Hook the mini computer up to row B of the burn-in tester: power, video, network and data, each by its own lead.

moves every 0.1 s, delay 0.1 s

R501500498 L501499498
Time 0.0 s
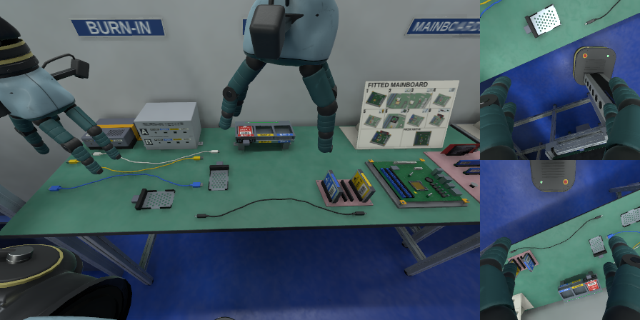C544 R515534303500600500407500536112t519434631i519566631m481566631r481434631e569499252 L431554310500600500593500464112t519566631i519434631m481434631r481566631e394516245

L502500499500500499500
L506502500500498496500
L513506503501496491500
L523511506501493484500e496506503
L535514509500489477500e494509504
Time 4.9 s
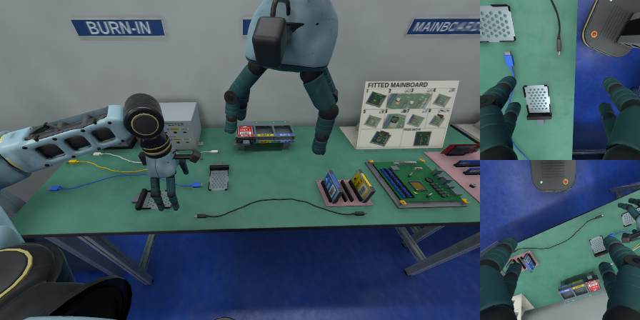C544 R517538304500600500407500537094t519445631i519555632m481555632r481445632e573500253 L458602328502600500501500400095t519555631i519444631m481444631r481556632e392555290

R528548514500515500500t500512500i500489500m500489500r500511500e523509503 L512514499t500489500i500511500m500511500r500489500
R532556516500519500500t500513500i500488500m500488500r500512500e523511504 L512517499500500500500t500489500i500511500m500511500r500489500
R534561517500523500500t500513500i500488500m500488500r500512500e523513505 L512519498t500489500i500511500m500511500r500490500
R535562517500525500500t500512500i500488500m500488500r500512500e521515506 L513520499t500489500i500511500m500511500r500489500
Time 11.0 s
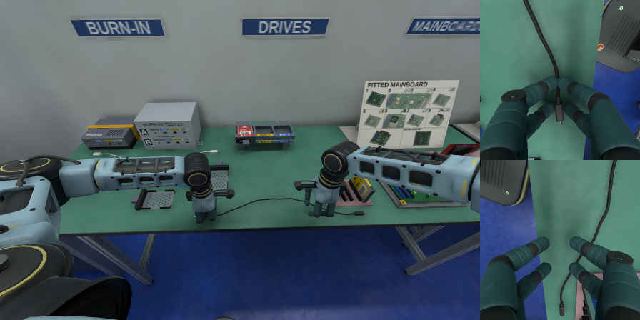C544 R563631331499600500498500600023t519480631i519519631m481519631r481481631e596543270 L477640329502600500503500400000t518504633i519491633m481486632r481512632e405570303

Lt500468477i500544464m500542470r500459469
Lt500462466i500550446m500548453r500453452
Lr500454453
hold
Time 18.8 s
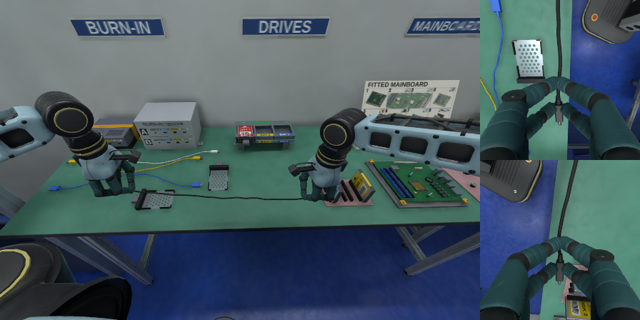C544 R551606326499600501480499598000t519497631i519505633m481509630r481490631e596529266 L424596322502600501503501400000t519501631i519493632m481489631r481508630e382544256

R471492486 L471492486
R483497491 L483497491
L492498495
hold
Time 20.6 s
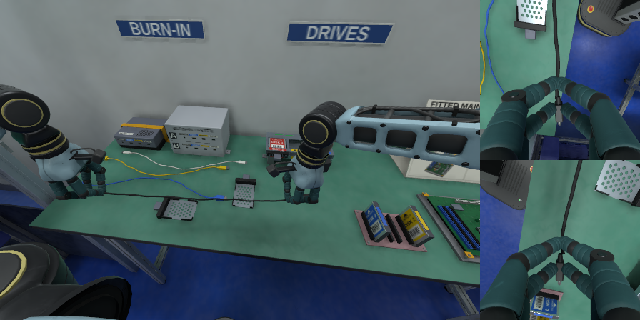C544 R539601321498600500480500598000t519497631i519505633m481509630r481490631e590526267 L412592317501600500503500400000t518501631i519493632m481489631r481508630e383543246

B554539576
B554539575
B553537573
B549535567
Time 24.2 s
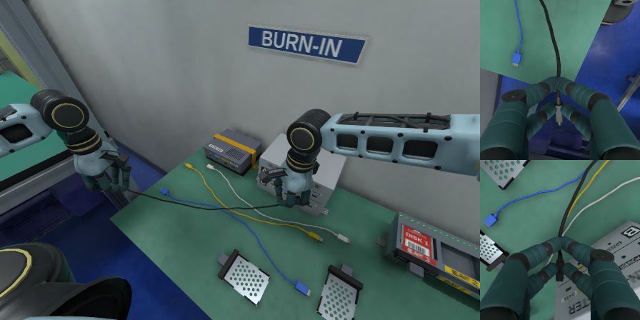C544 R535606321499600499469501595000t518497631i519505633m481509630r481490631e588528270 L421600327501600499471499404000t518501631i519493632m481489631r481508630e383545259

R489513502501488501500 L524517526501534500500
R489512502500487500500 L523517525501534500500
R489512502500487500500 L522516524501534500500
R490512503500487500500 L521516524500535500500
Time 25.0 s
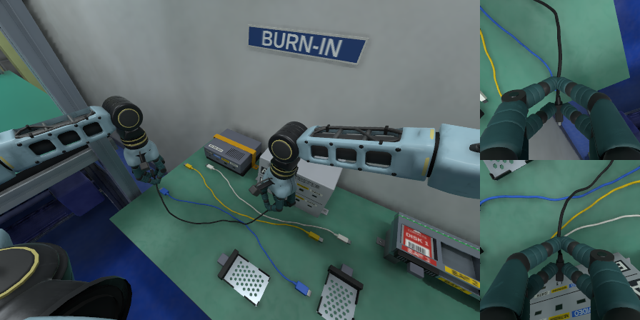C544 R527615324499600498443501582000t518497631i519505633m481509630r481490631e581535274 L435611345500600497411499454000t518501631i519493632m481489631r481508630e389554283

R492513504501487501500 L521515523501534500500
R493513504500487501500 L520516524501534500500
R493513505500487500500 L521516524501534500500
R494514506500488500500 L521516525501534500500e522511526
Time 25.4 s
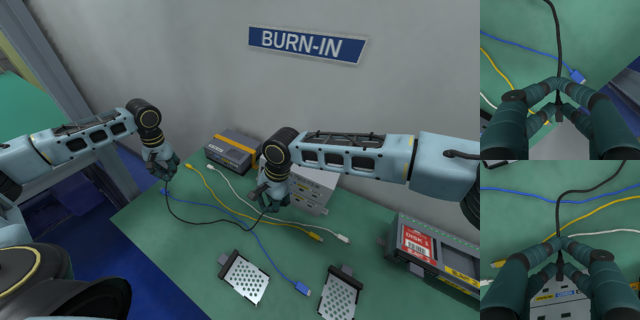C544 R524620326499600498430500571000t518497631i519505633m481509630r481490631e578540277 L443618354500600497400500497000t518501631i519493632m481489631r481508630e396560295

R494514507501487500500 L522517526501534500500
R496515508501488500500 L523517528501534500500
R498516509501488500500 L524517530501533500500
R500516510500488500500 L524517531501532500500
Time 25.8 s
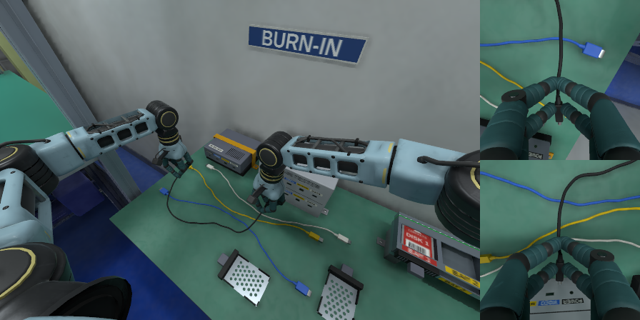C544 R523624328499600498421500562000t518497631i519505633m481509630r481490631e575543278 L449623363499600497405500531000t518501631i519493632m481489631r481508630e402563302

R501515510500490500500 L523517531501527500500
R503512509500493500500 L521515529501521500500
R504509507501496500500 L518512523502513500500
R504506504 L514509517502507500500
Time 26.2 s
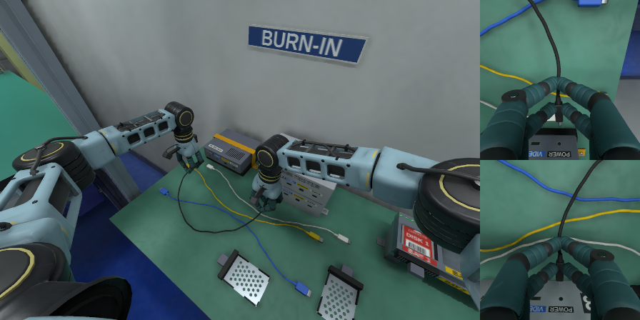C544 R523629332499600498415501553000t518497631i519505633m481509630r481490631e572549279 L456629373499600497419501558000t518501631i519493632m481489631r481508630e413567310

R503503502 L508505510
hold
hold
hold
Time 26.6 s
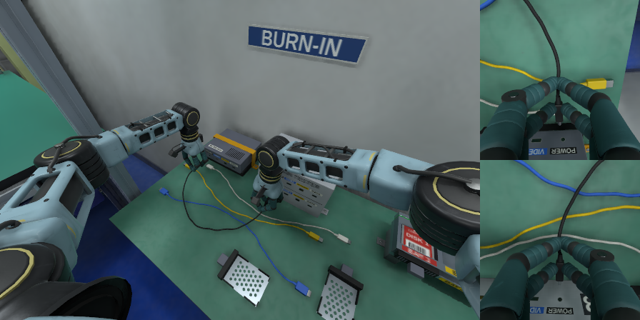C544 R523631333499600498415500552000t518497631i519505633m481509630r481490631e571550279 L459631377499600498421500562000t518501631i519492632m481489631r481508630e419568313

hold
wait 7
R501499500 L501499500
R503500502 L502498502
R504500504 L504498503501499499500
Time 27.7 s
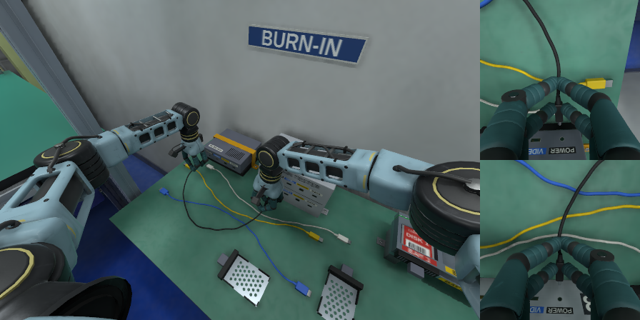C544 R524631334499600498415500552000t518497631i519505633m481509630r481490631e571550279 L459631378499600499421500561000t518501631i519492632m481489631r481508630e419568313

R504500505 L504498504
R504500505 L504499504
R504499505 L504498504501499499500
R504499505 L504498503
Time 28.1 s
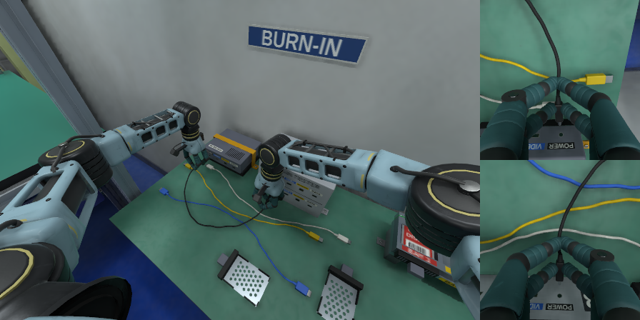C544 R525631336499600498415500552000t518497631i519505633m481509630r481490631e571551279 L460631379500600499420500561000t519501631i519492632m481489631r481508630e420568314

R504499505 L504498503
R504500505e494503501 L504499504501499500500
R505500505e494502501 L504499504502499500500
R505500504 L504499504
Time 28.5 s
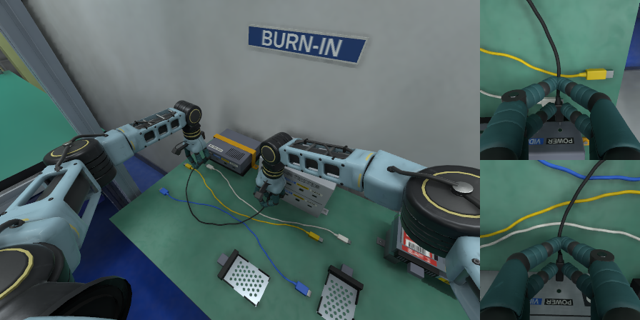C544 R526631338499600498415500552000t518497631i519505633m481509630r481490631e569553279 L461631381500600500420500560000t519501631i519492632m481489631r481508630e423569315

R505500504 L504499504
R504499504 L504498504i500549447
R504499505 L505498504
R504499505 L505499504
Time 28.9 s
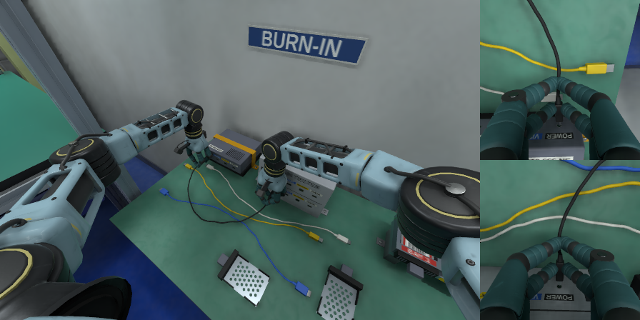C544 R527632340499600498415500552000t518497631i519505633m481509630r481490631e569553280 L462631383500600501419500559000t519501631i519492632m481489631r481508630e424569315

R505499504 L505499504
R505499505 L505498505
R506500506 L506499507
R507500508 L506499508
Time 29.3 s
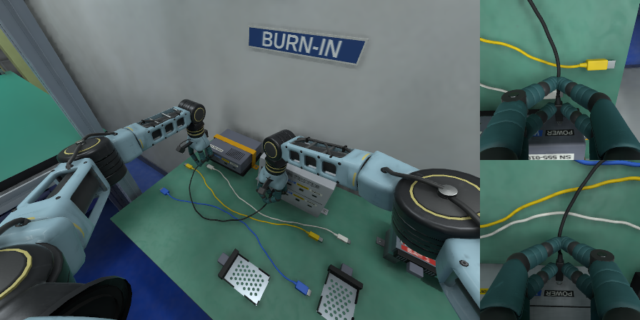C544 R528631342499600498415500552000t519497631i519505633m481509630r481490631e568554281 L464631385500600501420500559000t519501631i519492632m481488631r481508630e427569317

R508500509 L507499508501500499500
R508500510 L508499509r500455454
R509500511 L508500511
R509501511 L509500511
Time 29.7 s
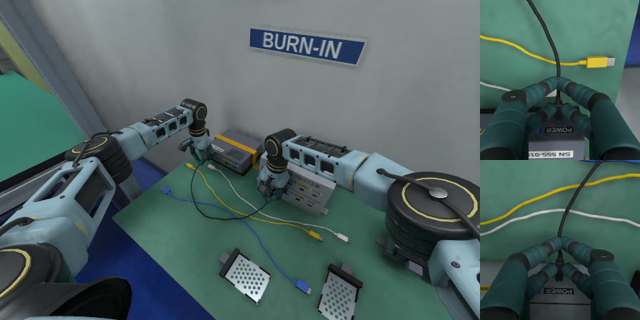C543 R530631345499600498415500552000t519497631i519505633m481509630r481490631e567556282 L465631388501600501420500560000t519501631i519492632m481488631r481508630e432569320

L508501510
hold
hold
hold
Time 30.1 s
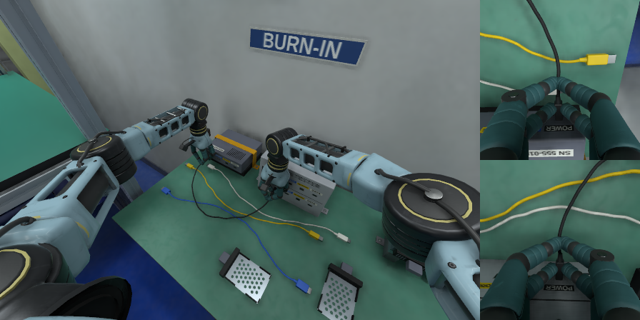C543 R531631345499600498415500552000t519497631i519505633m481509630r481490631e567557282 L466631388501600501420500560000t519501631i519492632m481488631r481508630e433569321

R503500503t500533473i500452449m500456459r500546457 L503499503t500467472i500547452m500546458r500457458
R500500498t500518487i500467474m500469479r500532478 L500499498t500482486i500533475m500533478r500470479
R500500498t500497498i500496494m500494497r500507496 L499499498t500505498i500505495m500508496r500496497
R500499498t500487500i500511498m500507501r500494500 L500499498t500515500i500491499m500495500r500508501
Rt500487501m500508501r500494500 Lt500515501i500488500m500495500r500509501
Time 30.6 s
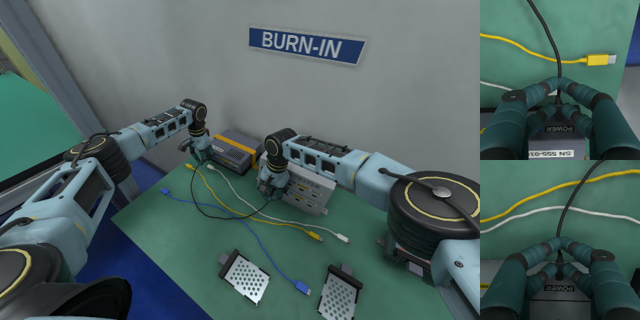C544 R529631343499600498415500552000t519493630i519506631m481511630r481488631e567555280 L464631386501600501420500560000t519506630i519493630m481487631r481510630e428569317

R501498498i500510501m500507501r500494501 L500497498500499500500m500495500r500508501
R500491496500502500500t500497501r500497501 L499491497500497500500t500503501i500495501m500498501r500504501
R500484493500505500500t500494500i500508500m500507500r500493500 L498485496500494500500t500505500i500493500m500493500r500507500
R502479484500510500500t500493500i500509500m500507500r500493500e515480497 L495481491500488500500t500506500i500493500m500493500r500507500
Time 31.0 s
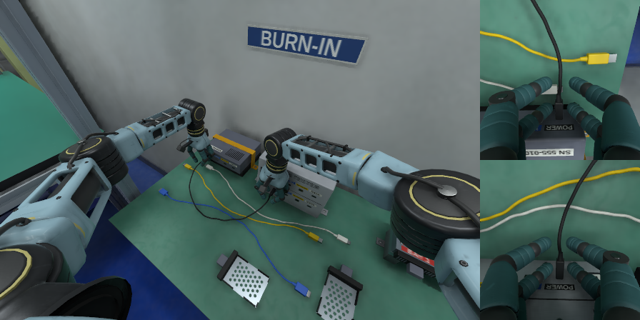C544 R529631342499600498415500553017t519482631i519516631m481517631r481483631e567554279 L464630385501600501419500559019t519518631i519483631m481483631r481518631e427569316

R504480474500516500500i500507500e524474494 L491480486500483500500
R506484464500523500500e530471491 L486484479499477500500
R507489457500528501500m500501500e533472488 L482488474499472500500r500501500
R507493455499530501500 L480492472499469500500
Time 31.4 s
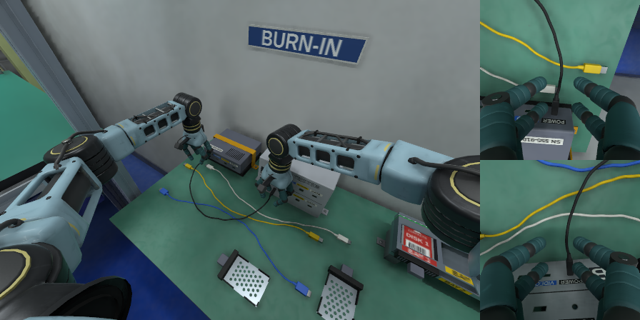C544 R530624334499600499427500568032t519476631i519524631m481524631r481476631e578543277 L460624381501600501408500540032t519524631i519476631m481476631r481524631e419567313

R507495455499531501500 L480495472499468500500
R507497456499532500500 L480497473499467500500
R507498457499533500500 L481498474498467499500e475494483
R506499458499533500500e515480487 L481499474498467499500
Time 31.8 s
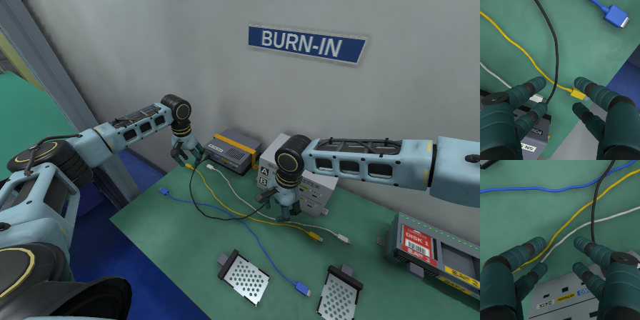C544 R532622320498600500456499590032t519475631i519524631m481524631r481476631e586536272 L454622372500600501400500504032t519524631i519476631m481476631r481524631e409566307

R506500458499532500500e511480488 L481499474498467499500
R506500458499532500500e509480488 L481500473499467500500
R506501458499532500500e509481487 L481500474499467500500
R507501457499532500500e508482487 L481501473499467500500
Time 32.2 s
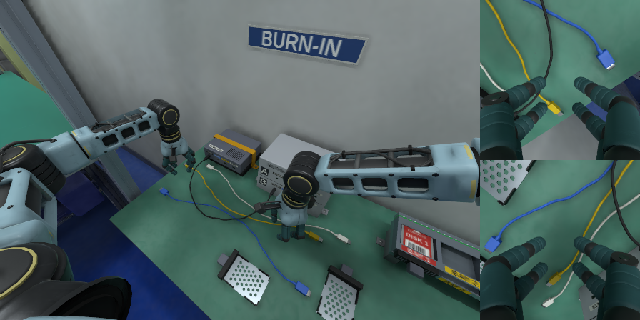C544 R534622307498600501492499600032t519475631i519524631m481524631r481476631e590528268 L447622364501600501406501466032t519524631i519476631m481476631r481524631e401563300

R507503456499532500500e506482487 L481502473498468500500
R507504454499531500500e504483488 L480505472499469500500
R507507454499530500500e501484490 L480508472499470500500
R506513459499526500500 L482513476499473500500
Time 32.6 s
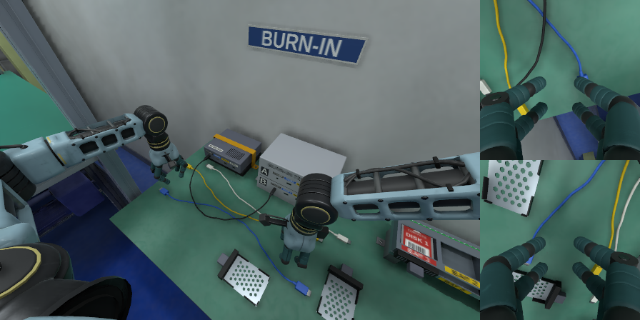C544 R536623294498600501524499597032t519475631i519524631m481524631r481476631e592523265 L442623356501600500422501438032t519524631i519476631m481476631r481524631e396561295

R505518466499521500500 L487517480499478500500
R503520478499513500500 L492519488499485500500
R502518488 L496518494
R501513495 L499512497
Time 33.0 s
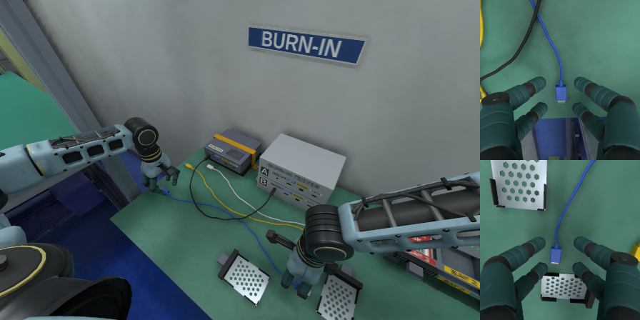C544 R538629283499600501549500587032t519475631i519524631m481524631r481476631e590521265 L437629350501600499443500418032t519524631i519476631m481476631r481524631e392559289

hold
hold
hold
hold
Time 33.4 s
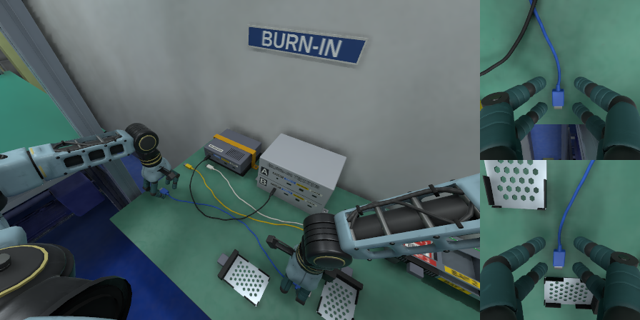C544 R538632282499600501550500587032t519475631i519524631m481524631r481476631e590522265 L436632349501600499444500417032t519524631i519476631m481476631r481524631e392559289

hold
hold
hold
L501499500
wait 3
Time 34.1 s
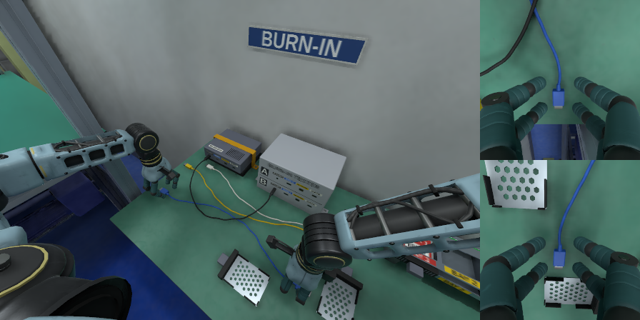C544 R538632282499600501549500587032t519475631i519524631m481524631r481476631e590522265 L436632349501600499444500417032t519524631i519476631m481476631r481524631e392559289

hold
R501505499500502500500 L499504500
R501510499500504500500 L498509501500499500500
R501514498500505500500 L498513502
R501515498501505500500 L498515502
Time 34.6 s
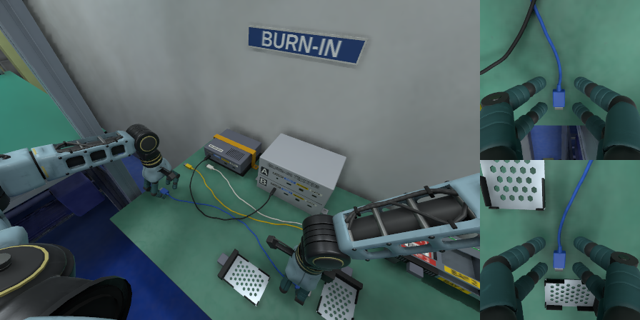C544 R538634282499600500552500586032t519475631i519524631m481524631r481476631e589523266 L436634350501600499444500417032t519524631i519476631m481476631r481524631e392559290

R501516498501504500500 L498515501
R501515499t500505500i500495500m500495500r500505500 L499515500t500495500i500504500m500505500r500495500
R500513499e502515506 L500512499
R500510499t500505500m500495500r500505500e506515504 L501509499t500495500i500504500m500505500r500495500
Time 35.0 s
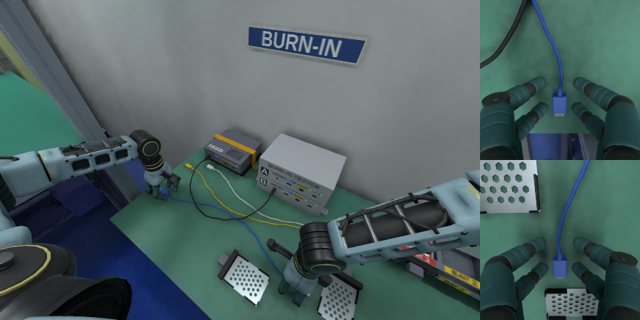C544 R538639282499600501555500583028t519478631i519522631m481522631r481478631e588526268 L435639351501600499444500417028t519522631i519477631m481478631r481522631e393561291

Rt500505500i500495500m500495500r500505500 L501505499t500495500i500504500m500505500r500495500
Rt500505500i500495500m500495500r500505500 Lt500495500i500504500m500505500r500495500
Rt500505500m500495500r500505500 Lt500495500i500504500m500505500r500494500
Rt500505500i500495500m500494500r500505500 Lt500495500i500504500m500505500r500494500
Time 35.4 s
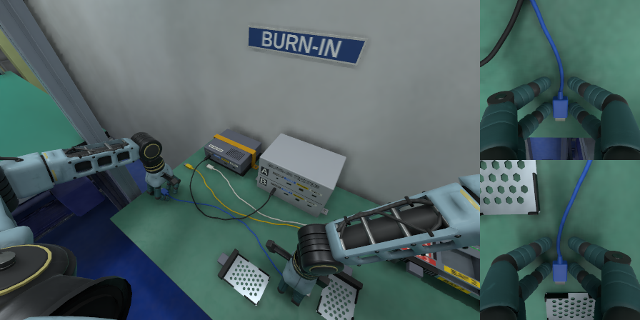C544 R538640282499600501555500583016t519484631i519516631m481517631r481482631e589530270 L435640351501600499444500417017t519515631i519482631m481483631r481518631e393562292

Rt500505500i500495500m500499500r500506500 L501502500500500499500t500495500i500504501m500500499r500499500
Rt500505500r500501499 Lt500495500i500504500m500499500
Rt500505500i500495500r500501499 Lt500495500i500505500r500499499
Rt500505500i500495500 Lt500495500i500505500
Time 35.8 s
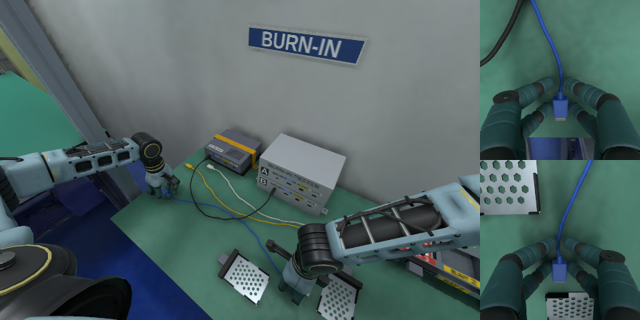C544 R538640282499600501556500583005t519490631i519511631m481516632r481482631e589530270 L435640351501600499445500417007t519509631i519487631m481483631r481518631e394562292

Rt500505500i500495500r500501500 Lt500495500i500505500
Rt500505500i500495500r500501500 L501501499t500494500i500505500r500499500
Rt500506500i500495500 Lt500494500i500506500
Ri500494500
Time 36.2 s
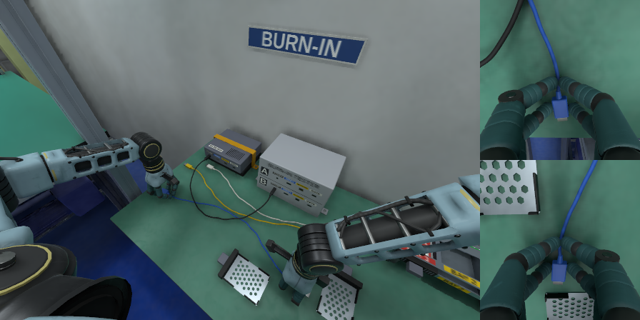C544 R538640282499600501555500583000t519494632i519508632m481516631r481482631e589530270 L435640351501600499444500417000t519505632i519490632m481483631r481519631e393562292

Rt500506499i500492499 Li500508499
Rt500510495i500486493m500488496r500512496 Li500509498
Rt500525484i500465476m500466481r500534482 Lt500489494i500515493m500511496r500489496
Rt500536471i500453454m500453461r500547463 Lt500474484i500535476m500533482r500467483
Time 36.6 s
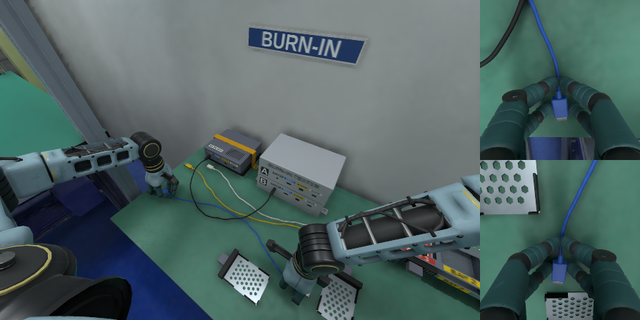C544 R538640283499600502555499583000t519495632i519507633m481515631r481484631e590529270 L435640351502600499444500417000t518505633i519491633m481483631r481518631e393562292

Rt500538467i500451446m500450453r500549455 Lt500463471i500548454m500547463r500454464
L500502498t500461466i500549446m500549455r500452456
Ri500452447m500451454r500548456 Lt500462467
Lr500453457
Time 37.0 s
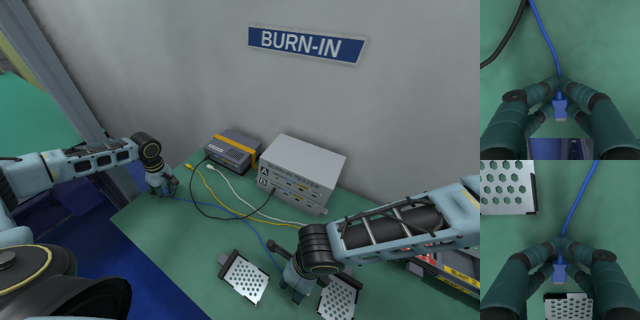C544 R538640282499600502555499583000t519497631i519506632m481514631r481485630e589529269 L435640351502600499445500417000t519503632i519493632m481486631r481515630e393562291

R500499497 L500498498i500548447
R499493497499500500500 L499492497
R497484493 L497483494
R495475488 L493474489
R492469482 L489468483
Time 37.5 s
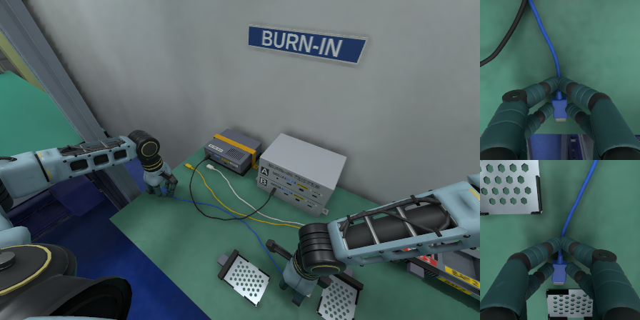C544 R537636280499600501555500583000t519497631i519506632m481514631r481485630e590527267 L434636349502600499444500417000t519502631i519493632m481486631r481515630e392559289

R489464477 L485462479
R489462478 L486461480
R492463483 L489462486
R496472494500499500500t500536469 L498471493499501500500
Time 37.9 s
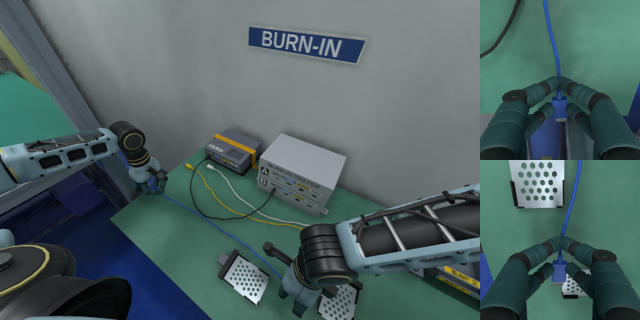C544 R534625275499600501555499583000t519497631i519506632m481514631r481485630e591521264 L430626344502600500444501417000t519502631i519493632m481486631r481514630e388554283

R499484506499496500500e503495494 L508483500499504500500
R499495518499491500500 L517493506500509500500
R499502526500485500500 L523499509500515500500
R498506531500479500500 L528501511500521500500
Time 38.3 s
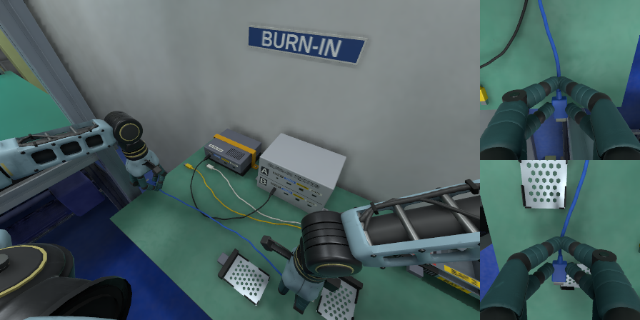C544 R533620277499600501550500586000t519497631i519506632m481514631r481485630e593518261 L433620345502600499439500420000t519502631i519493632m481486631r481514630e388553282

R498508533500474501500 L531501512500526500500
R498508534500470501500 L533502512500530500500
R497509534501468501500 L533502512500532500500
R498509534501467500500e494518513 L531502513500533500500
